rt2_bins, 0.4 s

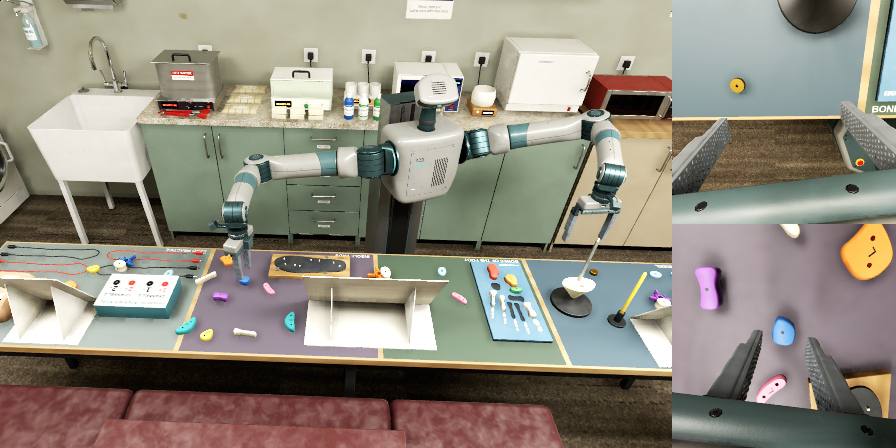R 232 -779 60, 0 0 -100, -79 61 0, 50. L 564 398 167, 0 0 -100, -24 -97 0, 128. Base. Camera 1439 -879 1178, -74 28 -61, 34 94 2

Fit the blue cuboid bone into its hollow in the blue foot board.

0 128 129 109 128 128 128 155 128 128 128 128 128 128 0 128 128 128
